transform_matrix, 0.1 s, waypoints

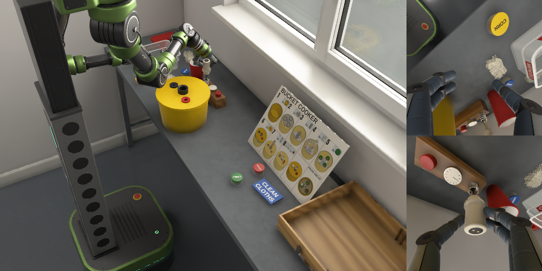R 609 160 972, 33 26 -91, -64 77 0, 30, tips 0 -23 145, 12 24 146, -12 23 146. L 359 279 917, 34 7 -94, 64 71 28, 65, tips 0 41 145, 12 -40 147, -12 -40 147. Base. Camera -252 -1405 2152, 35 65 -68, 88 -48 -1
right matrix: -0.699 -0.636 0.327 0.609 -0.578 0.772 0.264 0.160 -0.420 -0.004 -0.907 0.972; gripper: 0.030; thumb: 0.000 -0.023 0.145; index: 0.012 0.024 0.146; middle: -0.012 0.023 0.146
left matrix: -0.688 0.641 0.341 0.359 0.698 0.713 0.067 0.279 -0.200 0.284 -0.938 0.917; gripper: 0.065; thumb: 0.000 0.041 0.145; index: 0.012 -0.040 0.147; middle: -0.012 -0.040 0.147
base: 0.000 0.000 0.000

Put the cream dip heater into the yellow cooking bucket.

right matrix: -0.699 -0.635 0.327 0.609 -0.578 0.772 0.264 0.160 -0.421 -0.004 -0.907 0.992; gripper: 0.013; thumb: 0.000 0.007 0.130; index: 0.012 -0.002 0.136; middle: -0.012 -0.001 0.137
left matrix: -0.688 0.641 0.342 0.359 0.698 0.712 0.070 0.279 -0.199 0.286 -0.937 0.918; gripper: 0.064
